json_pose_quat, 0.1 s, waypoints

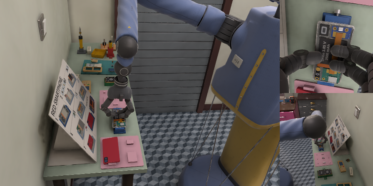R 707 -160 37, 9 -1 -100, -98 17 -9, 13, tips 0 -18 159, 15 17 160, -15 16 160. Camera 998 709 800, -35 -75 -56, -92 38 7
{"arm": {"position": [0.707, -0.160, 0.037], "rotation": [0.029, -0.643, 0.765, -0.034], "gripper": 0.013, "thumb": [0.000, -0.018, 0.159], "index": [0.015, 0.017, 0.160], "middle": [-0.015, 0.016, 0.160]}}

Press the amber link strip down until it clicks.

{"arm": {"position": [0.707, -0.159, 0.031], "rotation": [0.034, -0.640, 0.767, -0.033], "thumb": [0.000, -0.019, 0.159]}}
